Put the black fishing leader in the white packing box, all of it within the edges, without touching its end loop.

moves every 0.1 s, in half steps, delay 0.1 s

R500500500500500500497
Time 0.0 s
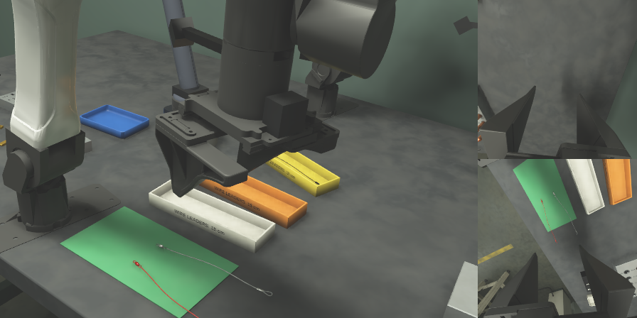C529 R499567359499600502571499571075 L608577437499600500571501571075

R505500511498504498500
R513498526495512493495
R521500557495518491500
R528504594497522494495
R534504622499522496500
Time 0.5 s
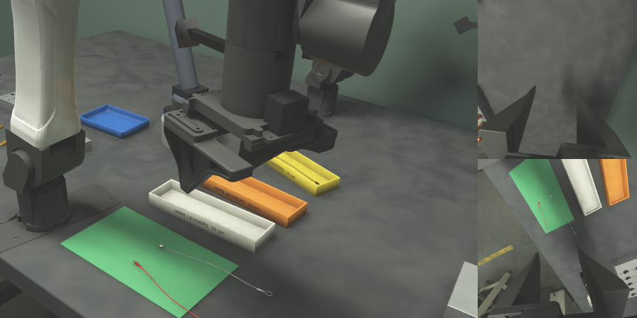C529 R501568363500600501572499569062 L608577437499600500571501571075

R536506636501522496495
R536508640501522496500
R532510639501522496496
R536510638501522496500
R542514637498522498495
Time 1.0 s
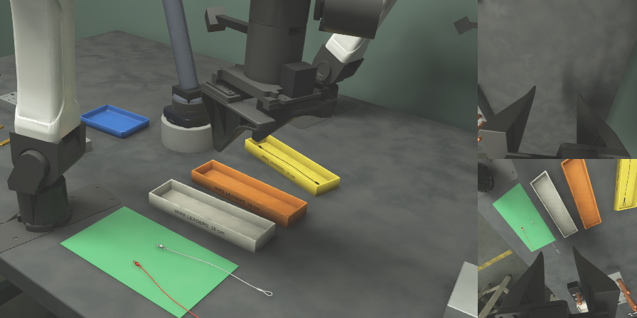C529 R506569388501600502575499566053 L607577437499600500571501571075

R544518637
R546524637498520500495
R548530638
R552528640496518497495
R552528642499518494500
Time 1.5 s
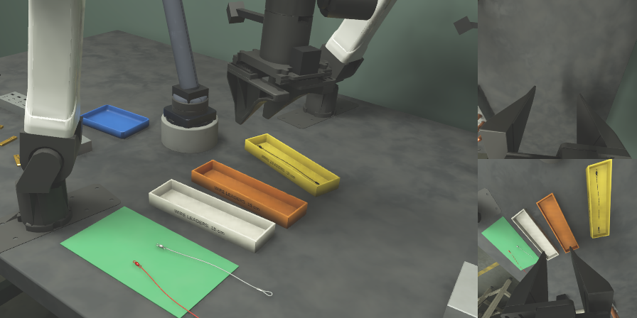C529 R512573415499600501577500564038 L607577437499600500571501571075

R550530644
R546542641501516492500
R545554635501514492500
R537566614499510494500
R527576584498508498497
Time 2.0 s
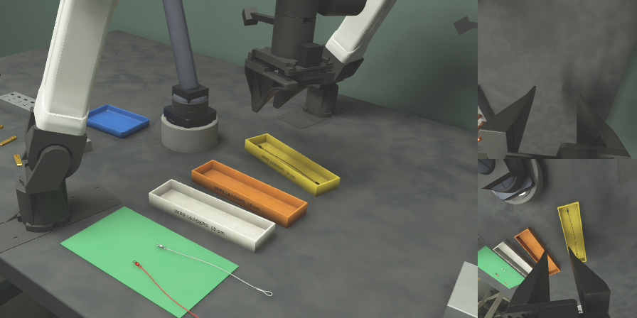C529 R517580441501600501578499562038 L607577437499600500571501571075

R517572553496506499497
R507558525496506501500
R501544506494504503500
hold
hold
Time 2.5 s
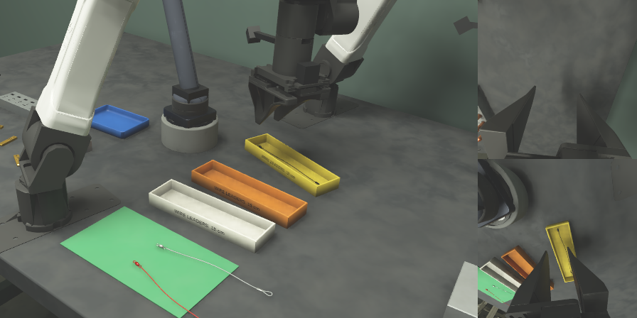C529 R518589450500600501579500562035 L607577437499600500571501571075

hold
R500518500498500502480
R502518514506492497500
R504524531513484492500
R501544536515480492500
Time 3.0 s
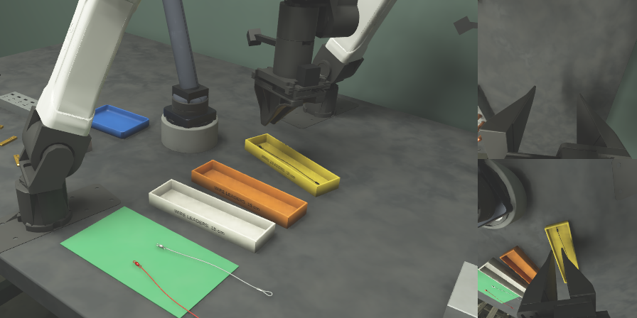C529 R519590450501600501579499562015 L607577437499600500571501571075

R497562536515478496500
R494568529510484497500
R494570517506490501500
R493568509501494504500
R492560503
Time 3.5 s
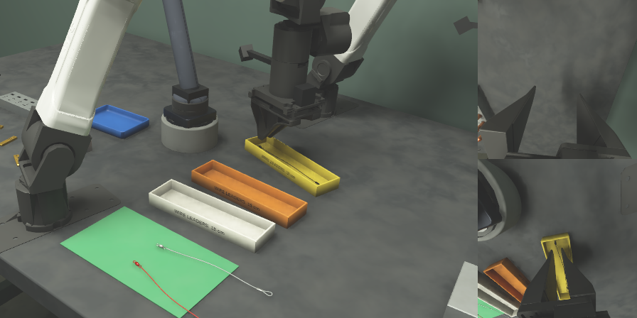C529 R518599453502600506574494567015 L607577437499600500571501571075

R490546503499496506500
R488534500
hold
R490524501
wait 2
R490524501499496506485
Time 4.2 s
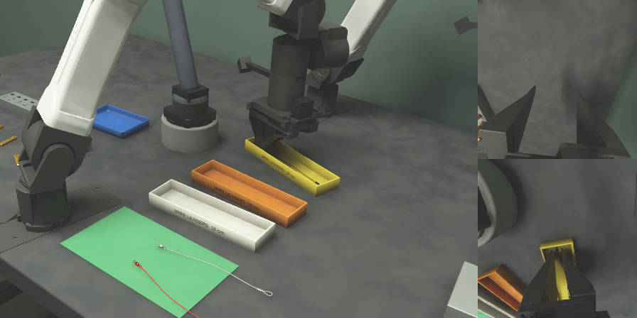C529 R517603453501600505574496568015 L607577437499600500571501571075

hold
R490524501
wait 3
R486490496
R483454494
R477422493
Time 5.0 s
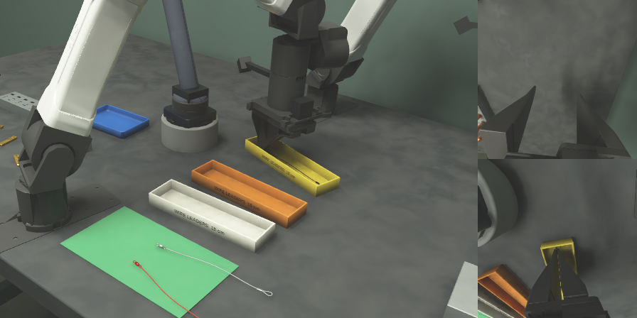C529 R517603453501600505573496568003 L607577437499600500571501571075

R477390493499494506500
R483370488504488497500
R481368473507482491500
R461402444507476491500
R436444417505470493500
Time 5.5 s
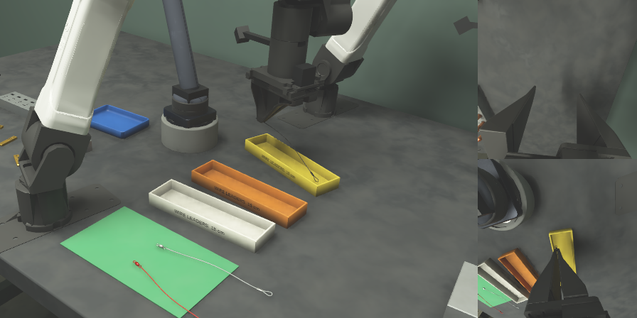C529 R515587451502600506571495570003 L607577437499600500571501571075

R418476390501468494500
R399498376498466500500
R397502375498464500500
R403500380498464498500
R405500382500464498500
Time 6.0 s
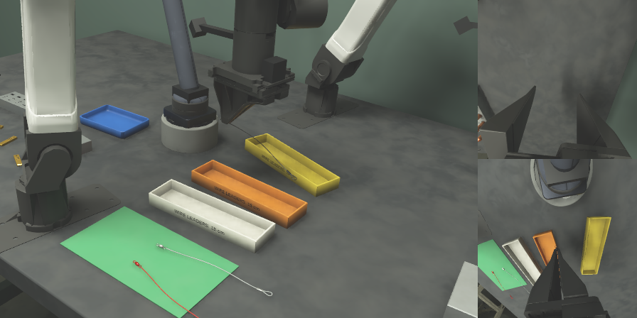C529 R500583431502600506560494579003 L607577437499600500571501571075

R406504387500466498500
R422512401501468496500
R442520422501472494500
R462526451
R477528473500484498500
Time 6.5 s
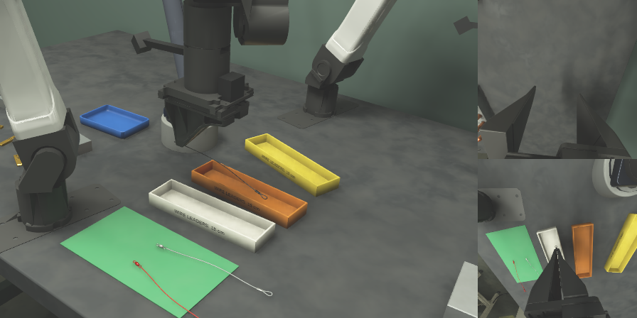C529 R486584412508599511554487583003 L607577437499600500571501571075

R491522489
R498514498503494496500
hold
hold
R500502500
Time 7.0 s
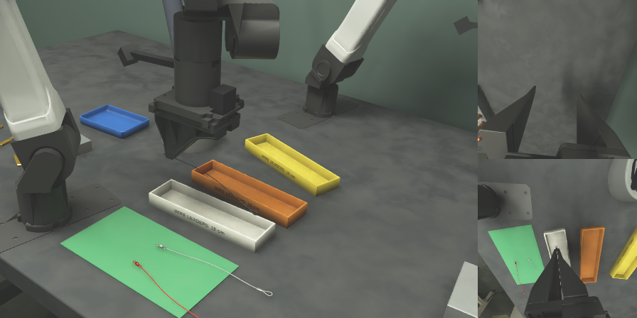C529 R484587409503600504545495589003 L607577437499600500571501571075

hold
hold
hold
hold
hold
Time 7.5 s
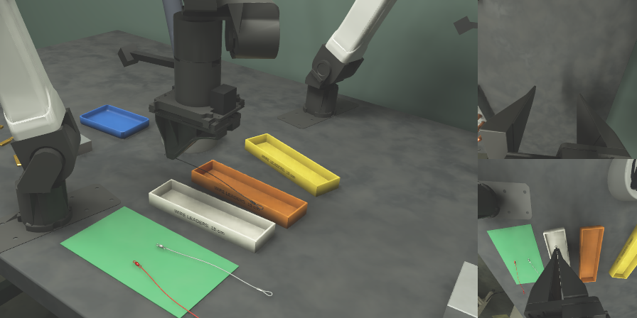C529 R484587409504600505546494589003 L607577437499600500571501571075

hold
hold
hold
R506516497500498498500
R513534492498498498500
R515554492496500497500
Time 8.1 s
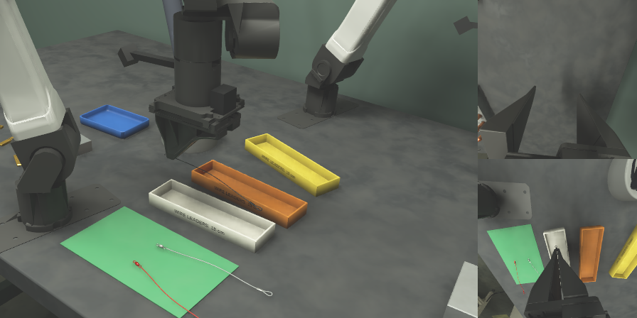C529 R484587409504600505546494589003 L608577437499600500571501571075

R513572492
R509576495
R504572497498500500500
R504560499
R502550500498502500500
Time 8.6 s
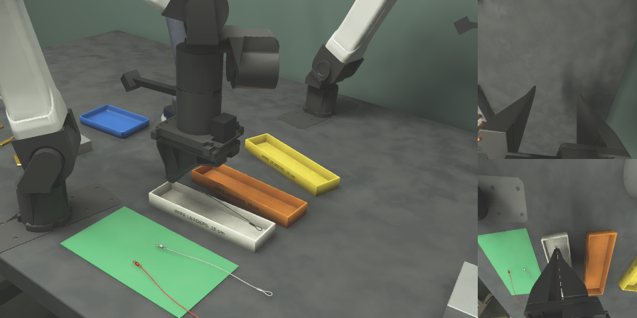C529 R484597409503600504546495589003 L607577437499600500571501571075

R498538498498502502500
R496526497
R497518496498502502500
hold
hold
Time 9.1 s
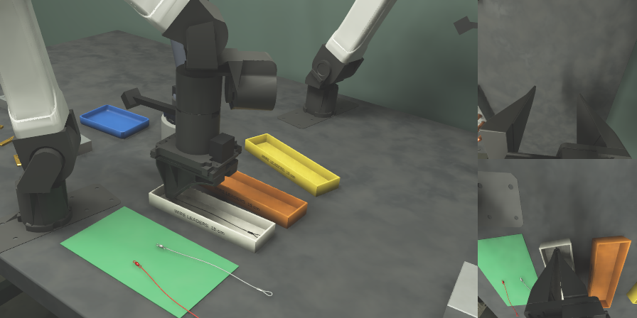C529 R483603409502600504546496589003 L607577437499600500571501571075

R496508497
R494508497497502504510
hold
hold
R491506495
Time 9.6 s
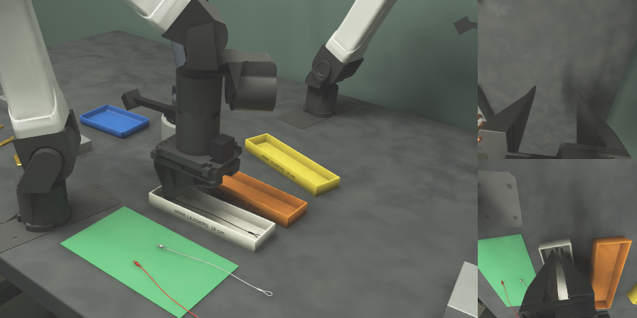C529 R484604409502600504546496589013 L607577437499600500571501571075

R487502494497502506500
R483482492
R477458491497502508500
R471424492497502510500
R474392497497502508540
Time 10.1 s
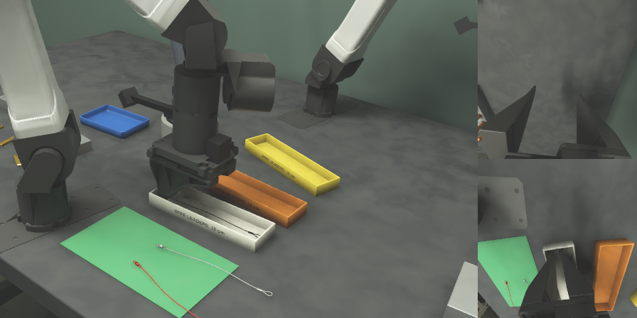C529 R481602408499600504546497589013 L607577437499600500571501571075

R484370498497502504540
R488368498498502502540
R498388498498502498532
R508416499499502494500
R506450501
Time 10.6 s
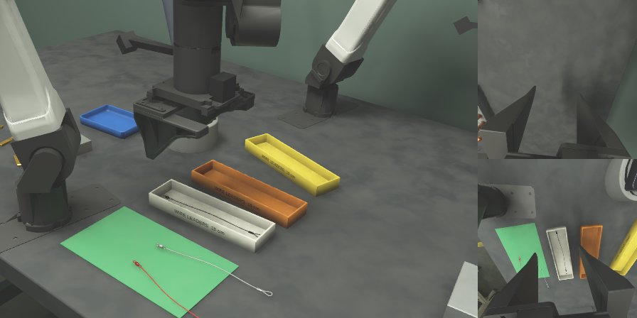C529 R483581409503600504546495589075 L607577437499600500571501571075

hold
R498486500
hold
hold
hold
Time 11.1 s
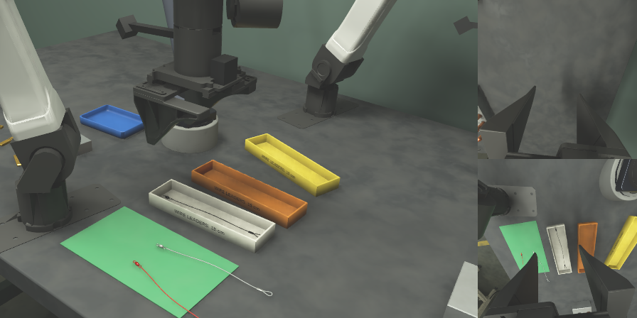C529 R483577409503600504546495589075 L607577437499600500571501571075

hold
hold
hold
hold
hold
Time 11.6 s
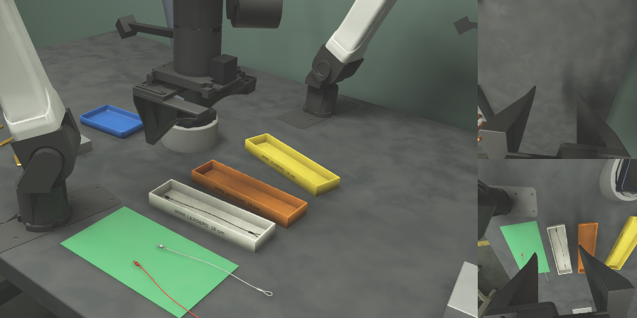C529 R483577409503600504546495589075 L607577437499600500571501571075

hold
hold
hold
hold
hold
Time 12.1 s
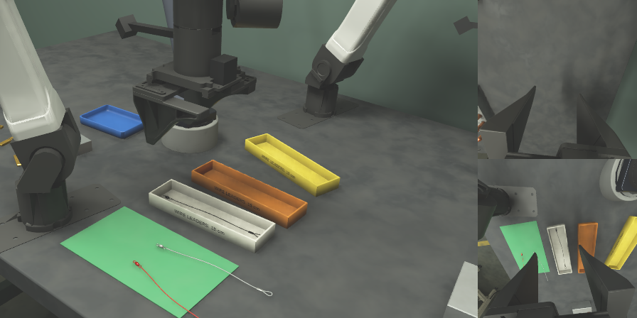C529 R483577409503600504546495589075 L607577437499600500571501571075

done
